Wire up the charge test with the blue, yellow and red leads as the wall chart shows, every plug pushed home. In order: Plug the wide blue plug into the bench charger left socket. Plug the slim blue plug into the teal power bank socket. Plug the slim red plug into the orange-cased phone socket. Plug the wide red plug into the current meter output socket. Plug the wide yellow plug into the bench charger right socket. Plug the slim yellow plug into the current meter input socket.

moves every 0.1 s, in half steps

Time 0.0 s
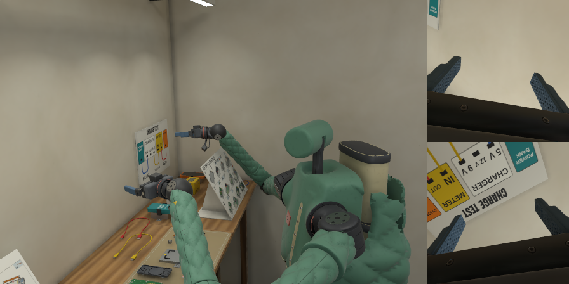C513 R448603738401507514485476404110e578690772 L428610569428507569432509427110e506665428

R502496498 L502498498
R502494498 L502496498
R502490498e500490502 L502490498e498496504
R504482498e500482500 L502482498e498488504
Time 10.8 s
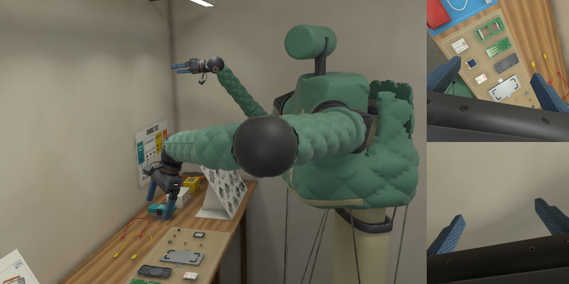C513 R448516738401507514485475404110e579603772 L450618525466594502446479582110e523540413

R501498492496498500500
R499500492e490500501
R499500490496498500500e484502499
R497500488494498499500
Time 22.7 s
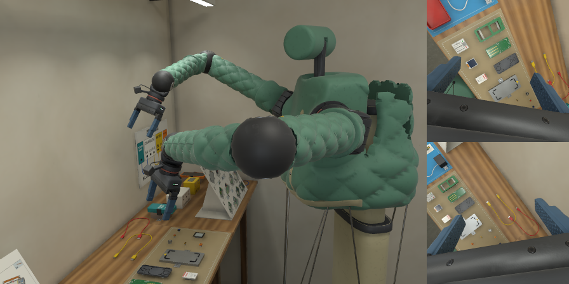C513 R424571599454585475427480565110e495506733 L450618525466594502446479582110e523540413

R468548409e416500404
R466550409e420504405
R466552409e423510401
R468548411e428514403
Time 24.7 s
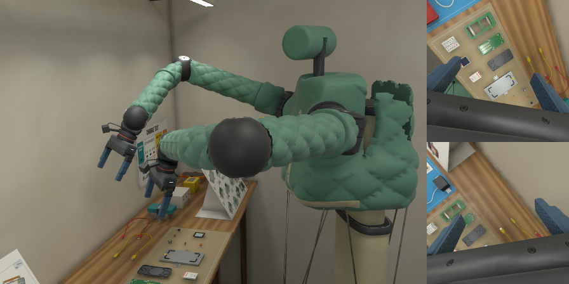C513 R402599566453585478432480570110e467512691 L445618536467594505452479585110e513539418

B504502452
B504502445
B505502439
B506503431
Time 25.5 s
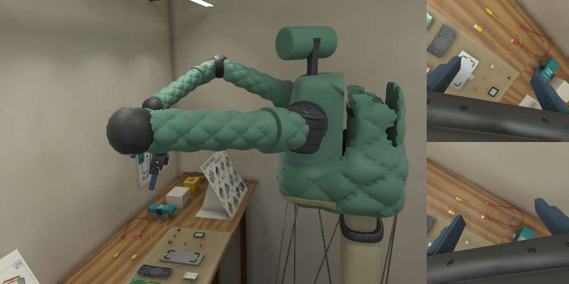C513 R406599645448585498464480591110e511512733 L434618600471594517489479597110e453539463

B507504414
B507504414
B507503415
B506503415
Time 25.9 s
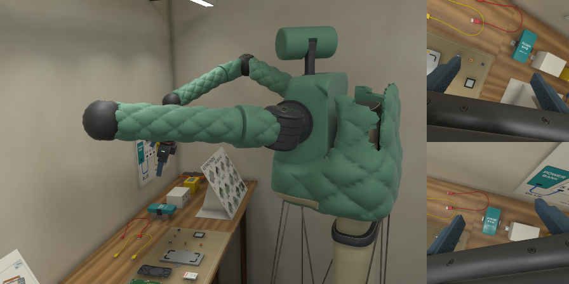C513 R423598691449585511487480597110e548512751 L440618641476594524513479597110e425539503

B506503419
B506503421
B506503428
B505503432
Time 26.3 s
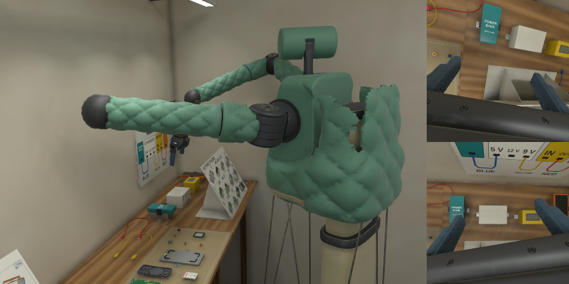C513 R449598728452585522509480598110e584512759 L454618675482594528534479592110e409539545

B505503439
B504502447
B503502454
B503501462
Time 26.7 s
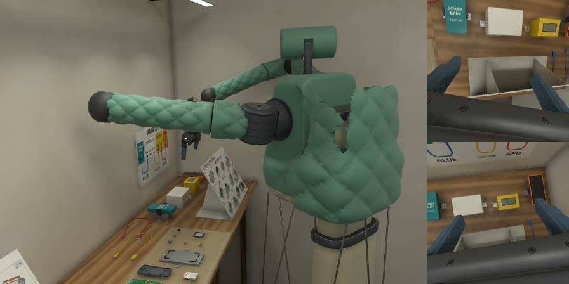C513 R470599749456585528523480595110e610512760 L468618696486594531547479586110e403539576

B502501471
B502501481
B501501490
hold
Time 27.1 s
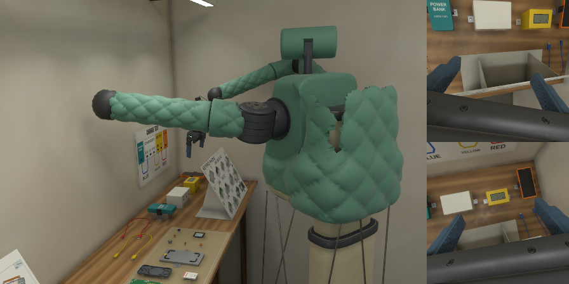C513 R478599755457585530528480594110e620512759 L473618703487594531551479583110e402539589

hold
hold
hold
hold
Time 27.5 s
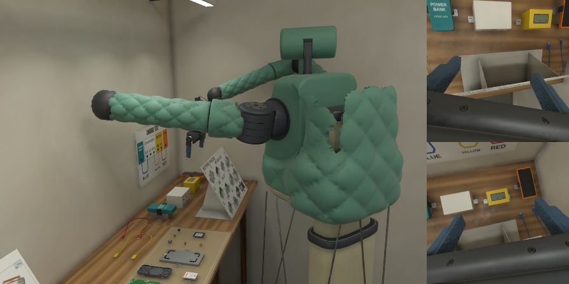C513 R478598755458585531528480594110e620512759 L472618702488594531551479583110e403539589

R506498503500500500495 L504498504500500500497
R507498513498500498500 L508498519498498500500
R512498527497500494488 L513496539498496498490
R517498540495498490500 L520496572500494498500
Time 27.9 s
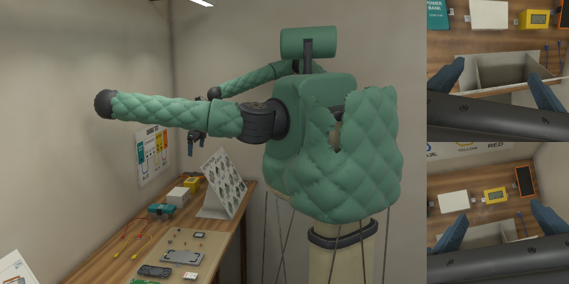C513 R479599759460587529527481594098e621513759 L474618708488595530549479585100e403539593

R520498548493498487493 L523498596502490496493
R520498550493498487500 L526498609506488497500e529502601
R520498546495498490493e492514503 L524496609510488499493
R518496542495498490500e488512503 L524494609516486499500
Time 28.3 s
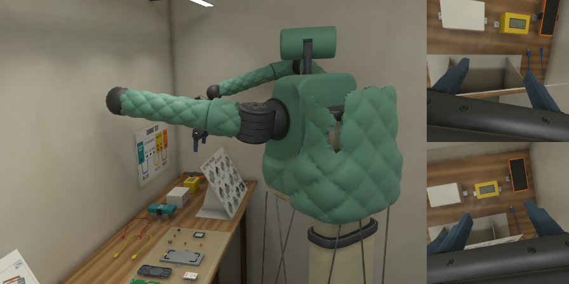C513 R482599769467591524524483596084e623514760 L478618731487593533542474587086e409539612

R520494542495498488493 L524492609520484498493
R522494550495502486500 L522496608522480498500
R523496560495508486492 L518500608520474498491
R522498566495510488500 L519510604516472495500
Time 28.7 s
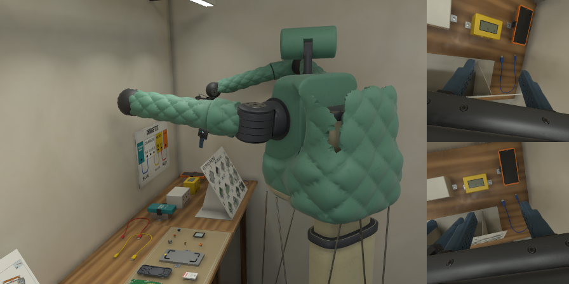C513 R486599780477595521525484596069e622515760 L482618754483588543527462588070e416542629

R524500570495510488492e472522503 L519526600513474491492
R523502562495504488500e470522503 L521552584501484488500
R518500550495496488494e469528505 L520572570491492485494
R516496542493484487500e475530506 L517584556483496482500
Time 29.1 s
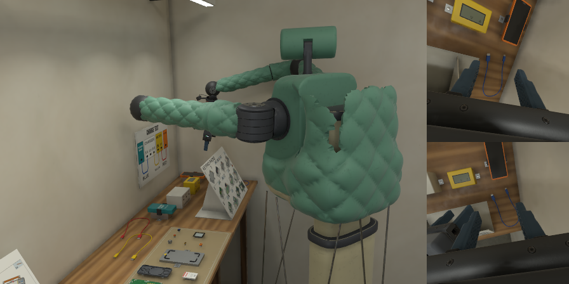C513 R490600793486597517524486596055e621517761 L486631771486591540514462592056e424551644

R515488539493474487494 L514590549480494480494
R511484539493468489500 L512590543476494478500
R509486537493468489494 L513588537474494478495
R507492537493476489500 L515578531474492476500
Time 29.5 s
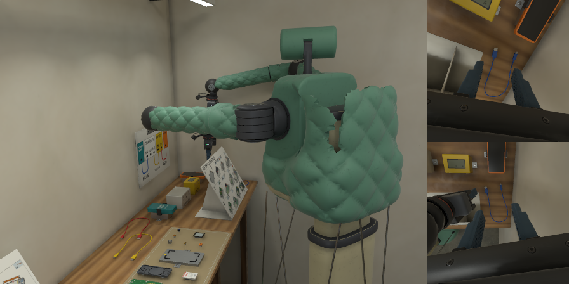C513 R492598802491599509501491600043e619521761 L489650781500598522505478597045e433564656

R503498536495482490494 L518570528474492476493
R501510532497490490500 L518570526474494476500
R503524528499498488494e442532497 L518580528476496478494
R510542519501514486500e442532497 L516590528483504482500
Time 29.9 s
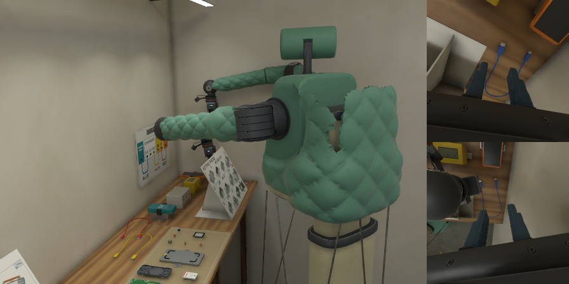C513 R493602809499600506496494600031e613525761 L492666787516599504499496600032e444578665

R513554507503524486497e446532497 L514594525491510489497
R512552499505524488500e452532498 L510582519495510493500
R510534499503518492500e458530498 L507556513496508498500
R506516497503512494500 L502528504
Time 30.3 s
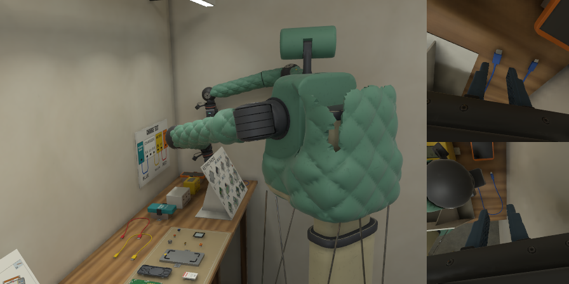C513 R496612811507599507511492599028e609527761 L494682791521598498505501600029e456590672

hold
hold
hold
hold
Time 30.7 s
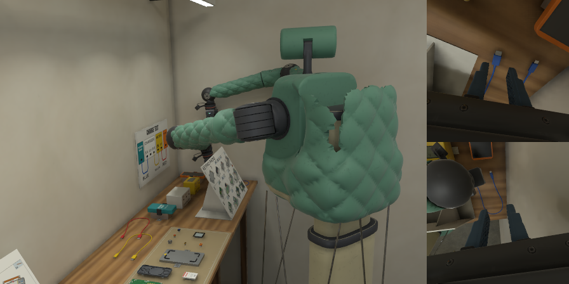C513 R496612810508599508512491599028e608527761 L494682791521598498506501600029e457591672

hold
R502498498 L502496500
R502498500 L502496500
hold
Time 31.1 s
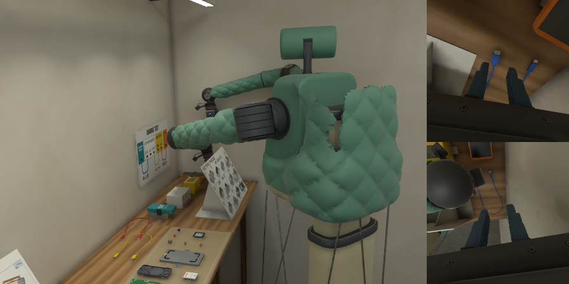C513 R496612811508599508512491599028e608527761 L494683792521598498506501600029e457591673

hold
hold
R500496496 L510510495
L521526492502502500496
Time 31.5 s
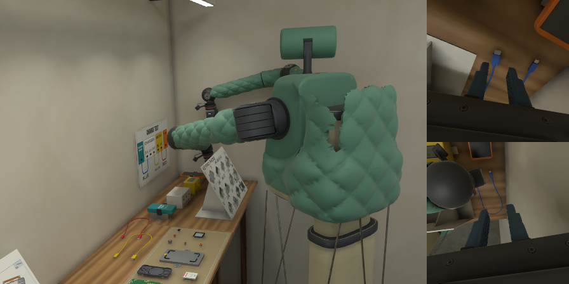C513 R496612811508599508512491599028e608527761 L496684792521598498506500600029e458591673

L531542491
L527544490
L519540492
L507532495
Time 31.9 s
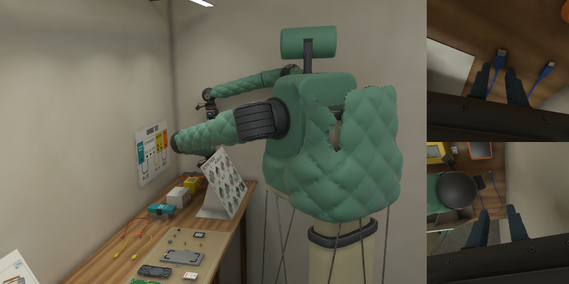C513 R496612811508599508512491599028e608527761 L500693791521598499506500600025e461596673

L502522496
L502512496
L500504496
hold
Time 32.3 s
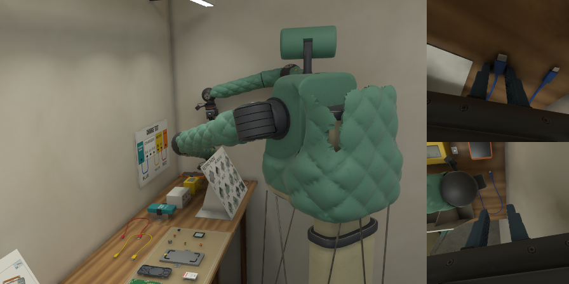C513 R496612811508599508512491599028e608527761 L501696790521598499506500600025e462599673

L498498498500500500475
hold
hold
hold
hold
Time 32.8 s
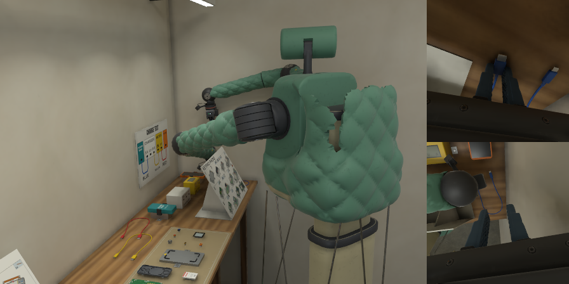C513 R496612811508599508512491599028e608527761 L501696791521598499507500600015e463599674

hold
R482506498 L498482496
R468520501 L497466494502498500500
R474546494498494500500 L494458479502492500500
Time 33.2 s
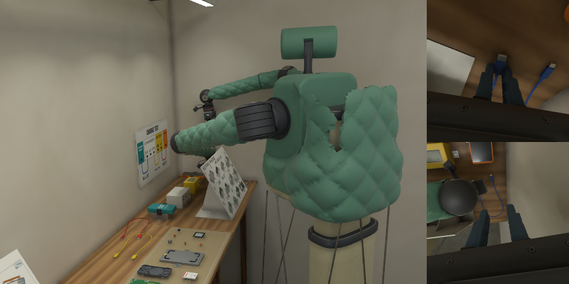C513 R492615811508599508511491599028e604529761 L500693790520598500505499600015e461597673

R495566490496486502500e470558503 L494464459502486500500
R509580485492476503500 L492476451500482500500
R513580485492474503500 L492488455500482500500
R513592493498490502500e476572504 L491494465500482500500
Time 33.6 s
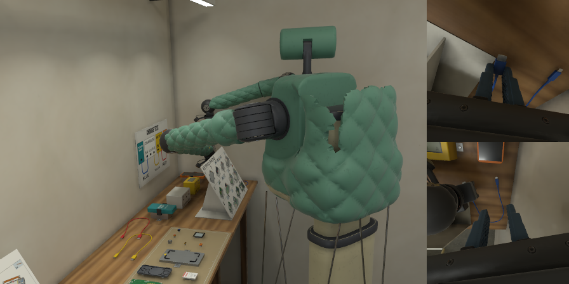C513 R494632809506600503496497600028e605538762 L499689781520598503493499600015e450593666

R506600501504510498500 L489496471500484498500
R508602501508520499500 L480498472500488496500
R512604499510520499500e466570497 L477498470501492494500
R510602499e462572495 L478496474500490498500
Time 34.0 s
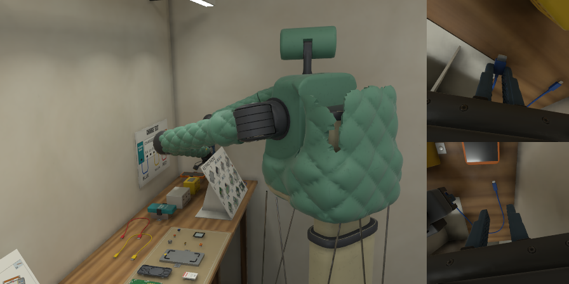C513 R495655810508599508508492599028e603549763 L495689776522597505484499599015e443594660

R502598496e455578492 L483496484498488500500
R500604496500502500500e453590488 L485496487498486502500e504500502
R500602500e451592484 L485496485498486502500e502500500
R500580500500504500500 L487494483500488502500
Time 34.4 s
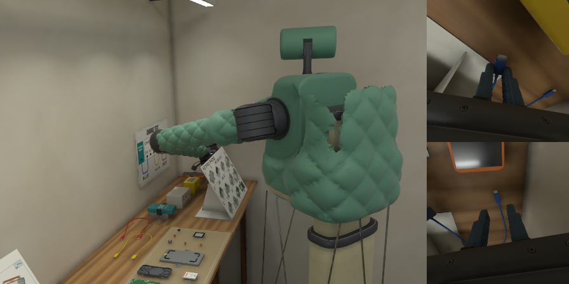C513 R495676810508599507510492599028e597561762 L492689773520598506475500597015e440591657

R502556500 L490500481500492500500
R500526500 L493496487500496500500
R500506498
hold
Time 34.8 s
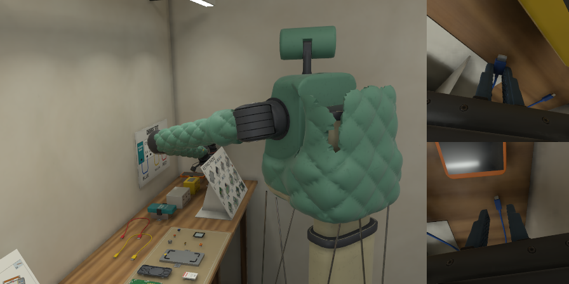C513 R495682810508599507511492599028e596567761 L490689772520598506472500596015e438591655

hold
hold
hold
R510512497500494500497
R518528498502488500496
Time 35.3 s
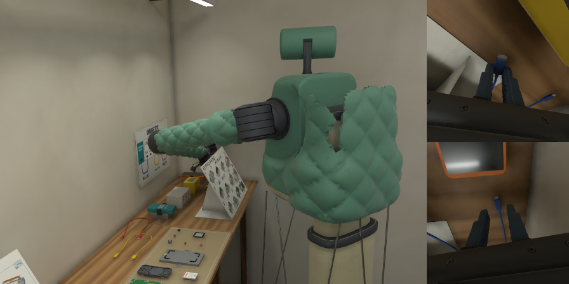C513 R496683810508599508510492599028e596567761 L490689772520598506472500596015e438591655

R526544498502484500500e489544493
R524544500502484500500
R516542497500488500500
R508532497
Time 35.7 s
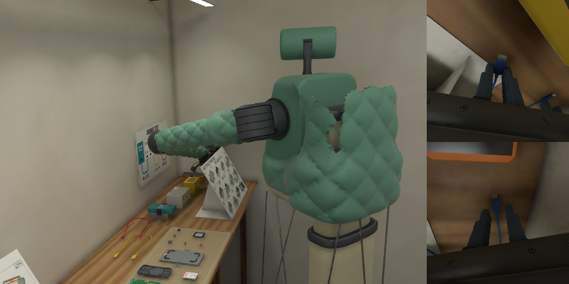C513 R500692811507599509499491600024e598572761 L490689772520598506472500596015e438591655

R502522496
R500512498
hold
hold
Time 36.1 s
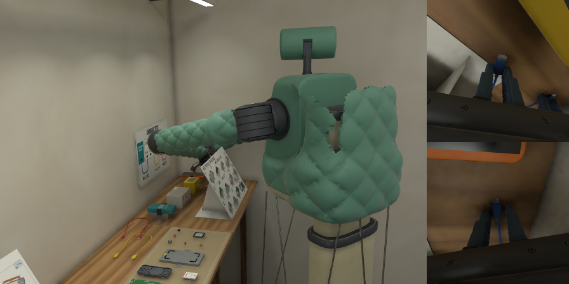C513 R501696811507599509499491600024e598575761 L490689772520598506472500596015e438591655

R500498498500500500491
hold
hold
hold
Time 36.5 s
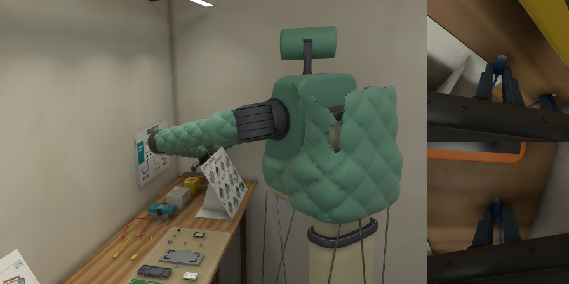C513 R500696811507599508499492600015e597575761 L490689772520598506472500596015e438591655

R501498494496500500500
R501498486488500499500
R501500484484500501485
hold
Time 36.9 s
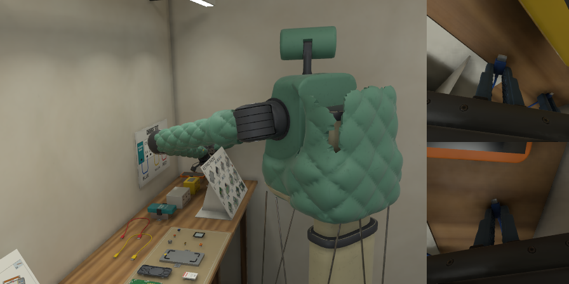C513 R500697809507600500499500600011e598577760 L490689772520598506472500596015e438591655

hold
hold
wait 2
R501478494 L496476498
R497452494500502498500e480492494 L492452497500502500500
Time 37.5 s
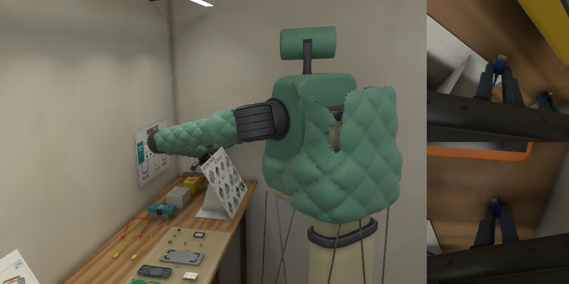C513 R501695809507600500499500600011e598577761 L490687772520598506472500596015e438591655

R489418487500506498500e480468498 L484428499
R480398478500508498500e480458498 L478418500500504500500
R476390476500510498500e476460498 L472414499500508500500
R473386484500512498500e470460495 L470416497500512500500
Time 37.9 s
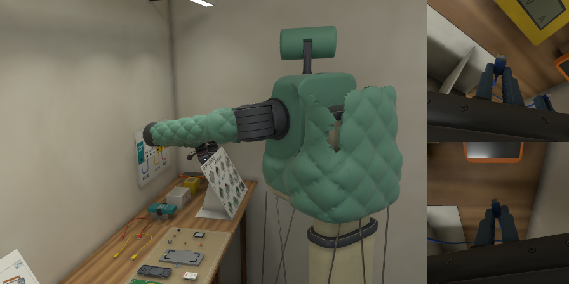C513 R496675805508600500505500600011e600564762 L485670772520598505477500597015e434582653

R470392503e461472490 L465428491500520500500
R460402521e449484483 L453438482500526502500
R434442522500500502500 L439458464500524502500
R409484510 L431478446500520500500
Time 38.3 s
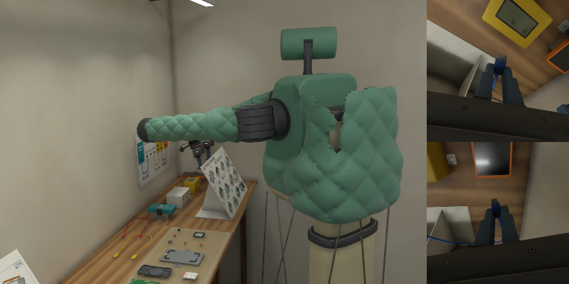C513 R485659809507600499507500600011e593557761 L475660767520598502493499600015e428576648

R401504479502504500500 L429484423500516498500
R414502450502506500500e398542455 L438484408498514498500
R435488424502506502500e427514467 L453482395498512500500
R454476408500506502500e452502478 L470486389500514500500
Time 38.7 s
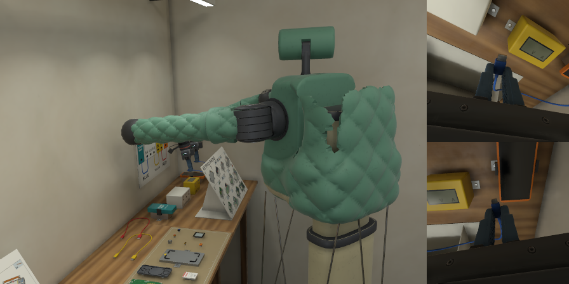C513 R468659798507600500511499599011e578560754 L462657748521598500503499600015e417574631

R469470397500506502500e467494483 L484500386500514500500e463504424
R477476394498508500500e471496485 L492520389498514500500e470508431
R485482396498508500500e479494488 L501532396498514500500
R497496395498506500500e487498493 L509548394498514500500
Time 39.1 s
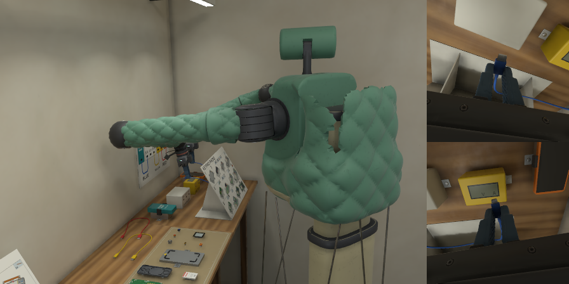C513 R464655775507600499516500599011e577553754 L461662725521598498513499599015e409573613

R509504398500506500500 L517552399498514500500
R516514407500506500500 L520556407500514500500
R519546421498506500500e484534495 L513568417500514500500
R515570441498506500500e479548490 L500572430500514500500e500530482
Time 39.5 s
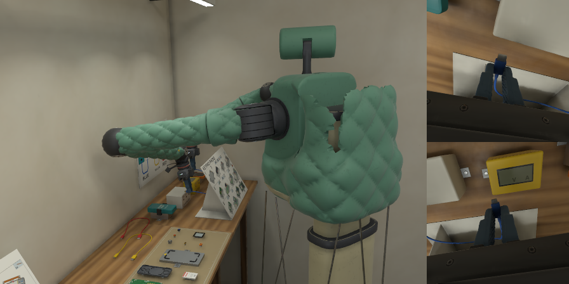C513 R466662758507600499521500598011e579551754 L463676706520598496523499597015e405578600

R510574459e475556490 L495564447498512500500e500532480
R508556477500504500500e479550490 L493542467500508502500
R507532487e482536494 L498524482
R505508494 L501506492
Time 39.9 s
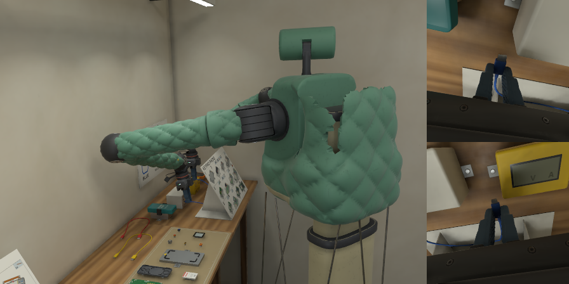C513 R467673753507600498523500597011e577557754 L462685700520598495528500596015e405582595

hold
hold
hold
hold
R504498502 L504498500
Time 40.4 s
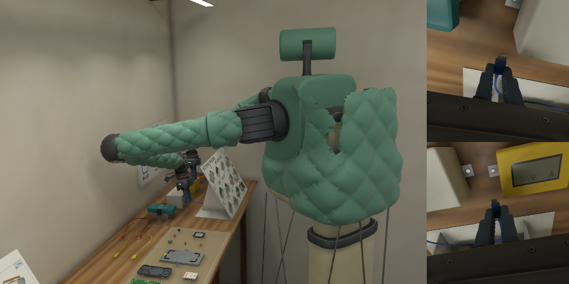C513 R467672753507600498523500597011e577557754 L462684700519598495528500596015e405582595

L504498500
L504498500
hold
hold
hold
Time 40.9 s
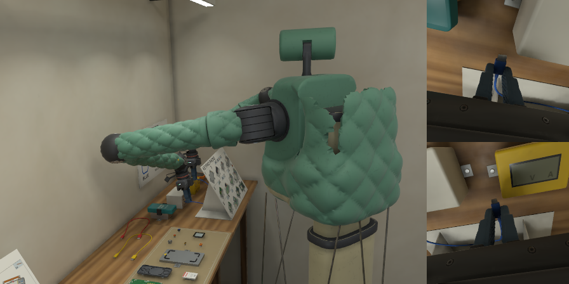C513 R468672753507600498523500597011e577557754 L462684700519598495528500596015e405582595

L506500519
L509504539
R504496500 L506506547500500500500
L500506540
